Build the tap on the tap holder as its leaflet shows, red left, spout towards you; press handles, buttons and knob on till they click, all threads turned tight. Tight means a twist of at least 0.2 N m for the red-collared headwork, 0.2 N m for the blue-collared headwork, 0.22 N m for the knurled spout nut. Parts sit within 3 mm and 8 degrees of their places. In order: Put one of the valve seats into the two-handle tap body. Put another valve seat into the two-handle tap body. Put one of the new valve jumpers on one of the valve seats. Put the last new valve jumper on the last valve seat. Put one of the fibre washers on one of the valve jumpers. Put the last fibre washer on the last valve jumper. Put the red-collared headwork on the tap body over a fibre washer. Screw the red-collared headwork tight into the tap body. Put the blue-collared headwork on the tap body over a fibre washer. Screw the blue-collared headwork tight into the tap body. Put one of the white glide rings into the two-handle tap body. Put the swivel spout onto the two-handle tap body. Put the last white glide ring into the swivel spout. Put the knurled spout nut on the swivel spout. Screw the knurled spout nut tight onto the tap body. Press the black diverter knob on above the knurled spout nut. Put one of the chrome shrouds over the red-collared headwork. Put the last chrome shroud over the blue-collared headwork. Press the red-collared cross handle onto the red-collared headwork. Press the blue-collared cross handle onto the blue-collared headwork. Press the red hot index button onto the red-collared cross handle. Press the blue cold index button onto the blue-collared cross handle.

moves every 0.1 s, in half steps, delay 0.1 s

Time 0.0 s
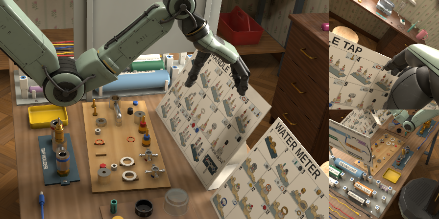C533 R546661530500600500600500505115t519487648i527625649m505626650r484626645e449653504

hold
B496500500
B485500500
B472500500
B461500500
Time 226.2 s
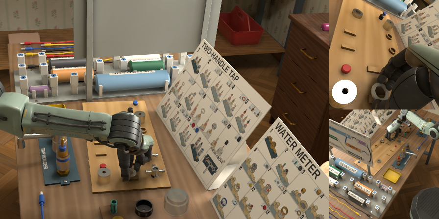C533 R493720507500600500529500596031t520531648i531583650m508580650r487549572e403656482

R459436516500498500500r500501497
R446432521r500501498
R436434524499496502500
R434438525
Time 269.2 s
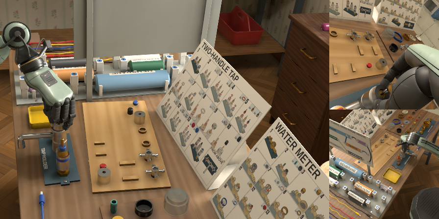C533 R442699526501600500581500441017t520531649i520580651m509553580r487548572e351671488

R498500499499448502500t500499500
R499500497502436501500t500499500i500501500
R501500498503432499500t500498500
R502500501501432498500t500499500
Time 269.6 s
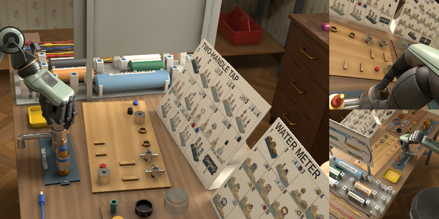C533 R441699526499600500598501481019t520529649i520582651m509553581r487548573e344671483

R501498503501436498500i500502500m500500503r500500503
R499498502503438499500m500500506r500500505
R500498500503440499500m499500506r500500505
R500498500501440498500m499499504
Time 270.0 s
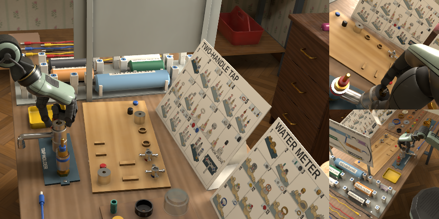C533 R441699526499600500596501528020t520529649i520584651m508553586r487548577e339671482

R502498501501440498500m500500503r500500502
R502500501503442499500m500500502
R501500498502442501500t500502500i500496499r500500501
R501498498500440500500t499505500i500493499
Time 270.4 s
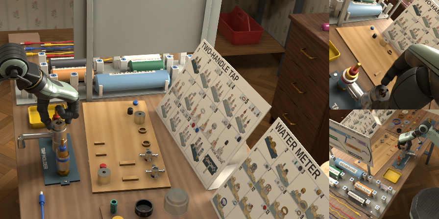C533 R441699526500600500573500568020t520529649i520583650m508552589r487548579e344671485

R502498501500448500500m500500501
R502500501501492503500t499500500i499500500
R500500500501538503500t500506499i501495499m500500499r500500499
R498500499500558500500t501512497i502490498m500500496r500500497
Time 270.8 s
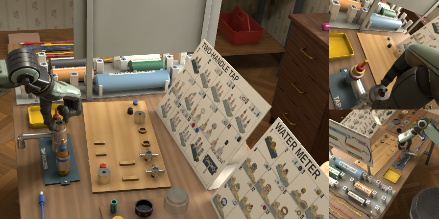C533 R442699526499600500568500574017t519530649i520580650m508552589r487548579e346671486

R497500501499562497500t501516496i502486496r500500496
R500498500501560498500t502514496i502486496m500500496
R502498501500560500500t503514497i502485496m500500496r500500497
R500498500500560500500m500500496r500500497
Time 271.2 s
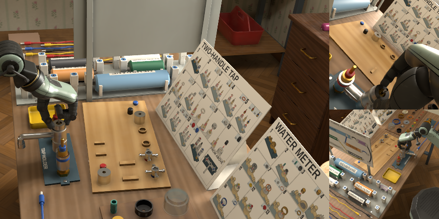C533 R441699526499600500591500541013t518533648i521579650m508552585r487548576e340671483

R500498500499560497500m500500496r500500497
R500498500498560499500t503515496m500500496r500501497
R500498500500560500500m500500496r500501497
R500498500500564500500
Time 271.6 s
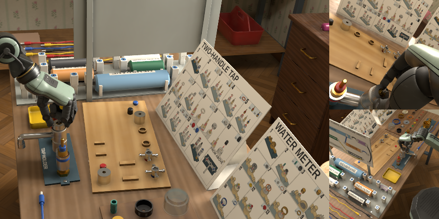C533 R441699526500600500600500495013t519533648i521578650m508552580r487549572e341671481

R499498502500566500500i501486496m500500498r500501497
R499498502500566500500t501507499i500493499m500501500r500500499
R500498500499562502500t500499500i501500500m500500501r500500501
R500498500499544502500i501500500
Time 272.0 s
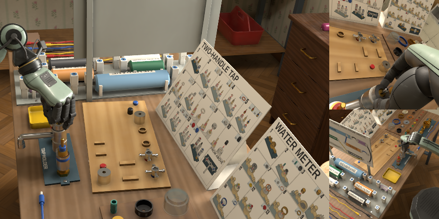C533 R441699526501600501582500442015t518532649i521579650m508553578r487549570e351671488

R500498500499520502500t500499500i500501500
R500500500
Rt501499500i500501500
Rt501498500i500502500
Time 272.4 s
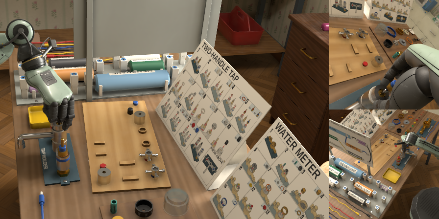C533 R441699526500600500576500435017t518531649i521581650m508552579r487549571e354671490

R500500500500492500500
R500500500500468500500m500500502r500499501
R500500500500446500500m500500506r500499505
R499500497500436500500i499501500m500500507r500499507
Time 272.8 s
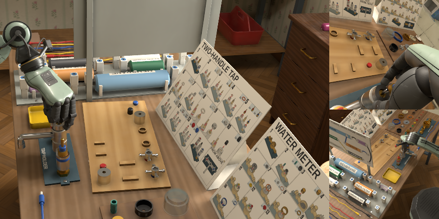C533 R441699526500600500586500449019t519529649i521582650m508552580r487549571e351671488

R498500499500432500500m500500507r500500506
R500500500501432498500m500500505r500500504
R502500501501436498500
R500500500501440498500m500500502
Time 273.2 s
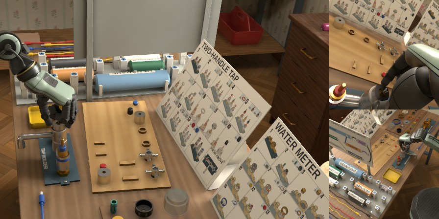C533 R441699526499600499600501498020t519529649i520583650m508552588r487548579e342671482

R500500500503442499500r500500501
R501498498503440499500
R501498498500440500500
R500500500500442500500
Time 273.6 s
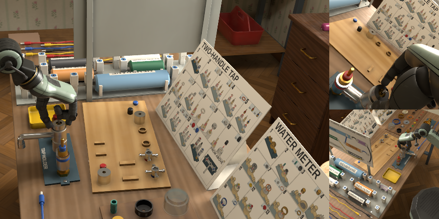C533 R441699526500600499588500548020t519529649i520583650m508552589r487548580e340671483

R500502500502442501500t501501500i500498500
R502500501502440501500t501505500i501494500
R502500501500442500500
R501500498500482500500t500501500i501494500
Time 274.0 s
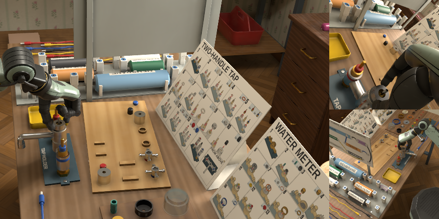C533 R441699526501600500562500579016t520531649i521580650m508552589r487548580e346671486

R501500498501532503500t500501499i500497499
R498500499499556502500t500508498i501492498m500501499r500500499
R497500501500562500500t501514497i501487496m500500496r500500496
R500500500501562498500t502516496i502484495
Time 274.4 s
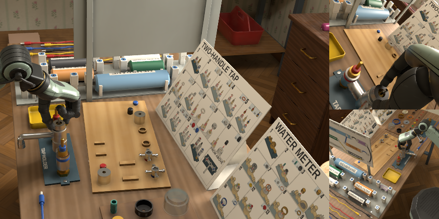C533 R442699526500600500578500563015t519532648i521579650m508552589r487548579e344671485

R500498500500560500500m500500496r500500496
R500498500498560499500m500500496r500500497
R500498500498560499500m500500496r500500497
R498498499501558498500i502485496m500500496r500500497
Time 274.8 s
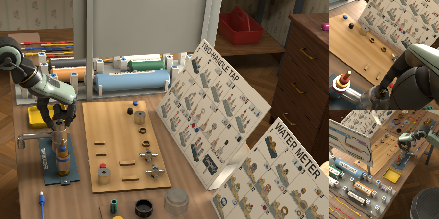C533 R442699526499600500599501515014t519532648i521578650m508552582r487548574e340671482

R500498500501560498500m500500496r500501497
R499498502500564500500
R499498502499566502500m500500497r500501497
R499498502499566502500t501508499i501491498m500500499r500500499
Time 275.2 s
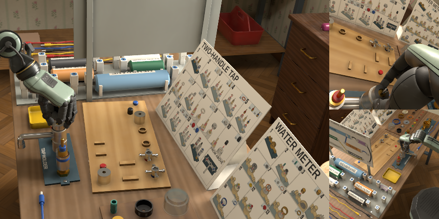C533 R441699526500600501594500466014t519533648i520578650m509552578r487549571e346671484

R499498502497564501500t500501500i500499500m500500501r500499501
R500498500497538501500t500499500i500501500m500500502
R500500500499488502500
R500500500499450502500t501499500
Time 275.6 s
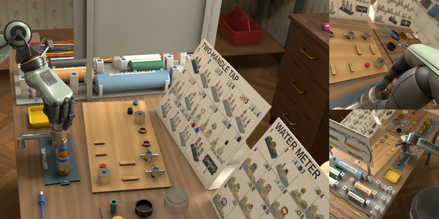C533 R442699526501600500582499442016t518531648i520580650m509552579r487548571e352671488

R499500497500436500500t501499500i500501500
R498500499500432500500t501498500i500502500
R500500500500432500500t500498500
R500500500502436501500i500501499
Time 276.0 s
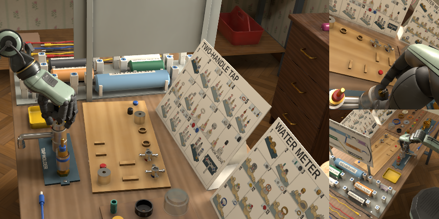C533 R441699526500600499599500487019t519529648i520582650m509552580r487548571e344671483

R500500500503438499500
R500500500501440498500i500501500m500500504r500500503
R500500500501440498500t500501500m499500507r500500506
R500500500502440501500m499500507r500500506
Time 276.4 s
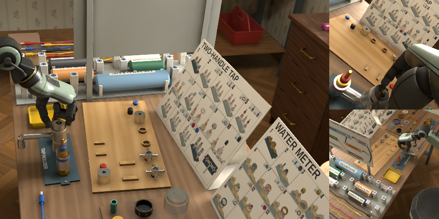C533 R441699526500600499594500534020t519528648i520583650m509552582r487548573e339671482

R500500500502442501500m500500503r500500505
R500500500500442500500t500501500i500498500m500500504r500500503
R503500499500440500500t500504500i500494500
R501500498502448501500t500501500
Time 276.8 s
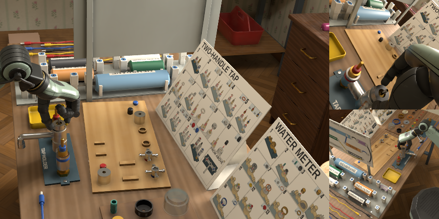C533 R441699526501600500564500577018t520530649i520582650m508552589r487548579e346671486

R500500500501492503500t500499500i500494500
R500500500499538502500t500502500i500496499
R498498499500558500500t501509498i501492497m500500498r500500498
R498498499500562500500t501515497i502487496m500500496r500500496
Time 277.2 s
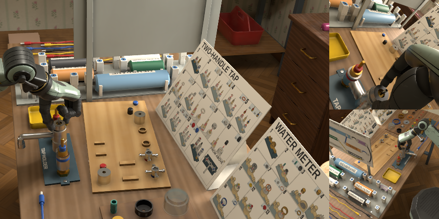C533 R442699526500600500576500565016t519530649i520579650m508552589r487548579e343671485

R498500499500560500500t502516496i503484495
R500498500501560498500t502514497m500500496r500500496
R500498500499560497500i502484496m500500496r500500497
R500498500498560499500m500500496r500500497
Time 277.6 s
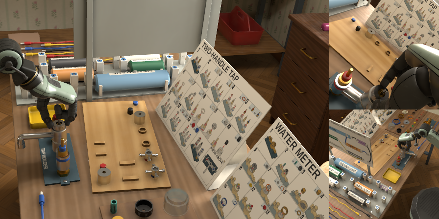C533 R442699526500600500595500530014t519532648i521578650m508552585r487548575e339671483

R499498502500560500500m500500496r500501497
R500498500500562500500
R500500500500566500500t503514497m500500496r500501497
R499500502498568499500i502486496r500501497
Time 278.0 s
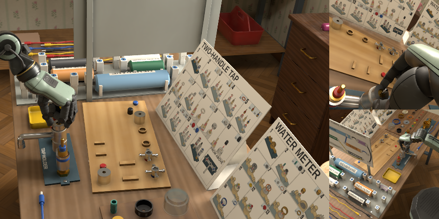C533 R442699526500600501599500483015t519532648i520578650m508552580r487549571e342671482

R499498502498566499500t501507499i501493499m500500499r500500499
R499498502499562502500t499500500i501500500m500500502r500499502
R499498502499528502500t500499500i500501500
R499500502499478502500t500499500
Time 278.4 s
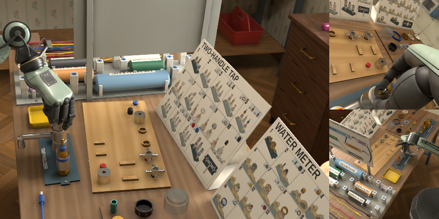C533 R441699526501600500581500441016t518531649i521580651m508552579r487549571e351671488

R498500499499446502500t501499500i499500500
R499498497500434500500t500498500i499501500
R501500498501432498500i499502500
R500500500501434498500t500499500i500501499
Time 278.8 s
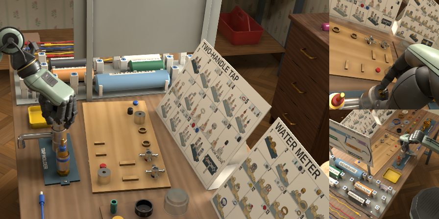C533 R441699526500600500599500483019t518529649i520582651m508552580r487549572e344671482

R500500500500436500500i500501500m500500501r500500501
R500500500502440501500i500501500m500500503r500500502
R500500500503442499500i500501500r500500503
R500500500501440498500t501500500m500501504r500500504
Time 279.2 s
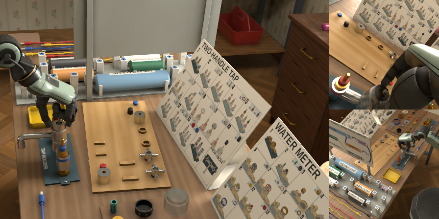C533 R441699526500600500595500530020t518529649i520583650m508552582r487549573e339671482

R500500500500440500500m500501504r500500505
R503498499502442501500m500501504r500500504
R503500499502442501500t500503500i500497500m499500505r500500503
R500500500500440500500t500505500i500495500r500500502
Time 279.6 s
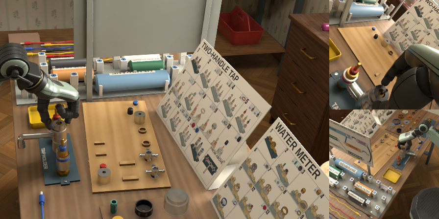C533 R442699526500600500572500570020t519529649i520583650m508553587r487549579e344671485

R500500500500446500500t501500500i500495500
R502500501502470501500t500499500i500494500m500500501
R500500500t500505499i500496499
R498500499499500502500t500512498i501492498m500500497r500500497
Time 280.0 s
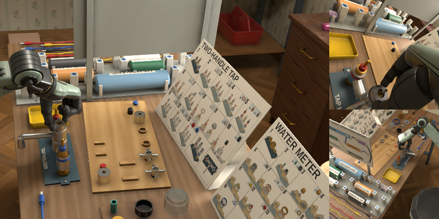C533 R442699526501600501552499586017t520530649i520579651m508553589r487549580e350671486

Rt501517496i502486495m500500496r500500496
R500500500499508502500
R500500500500532500500t502515496i503484495m500500496r500500497
R500500500500554500500m500500496r500500497
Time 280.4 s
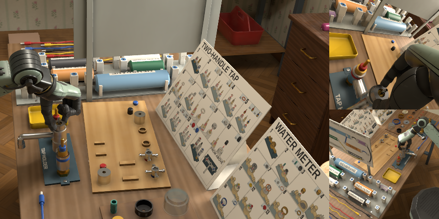C533 R442699526500600500561500579014t519532648i521578649m508553585r487549576e348671486

R498498499500560500500i502485496r500500497
R498498499501560498500m500500496r500500497
R500500500501560498500m500500496r500501497
R500498500498560499500
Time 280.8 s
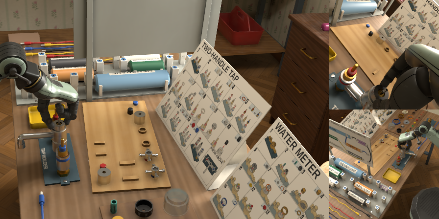C533 R442699526500600500590500544014t519532648i520578650m508553580r487549572e340671483

R499498502498560499500m500500497r500501497
R499500502501558498500
R500498500500558500500m500501498r500501498
R499498502500562500500
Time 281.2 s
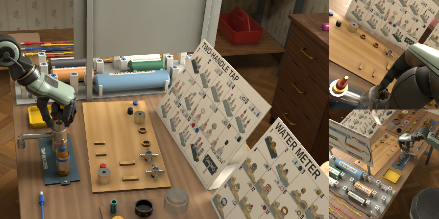C533 R441699526500600500600500499014t519532648i520578650m508553577r487550569e341671481

R499500502500566500500t503515497m500501499r500502499
R499498502499566502500t503513497i502487496
R499498502499564502500t501505499i501494499r500500499
R499500502497560501500t499500500i500499500r500499501
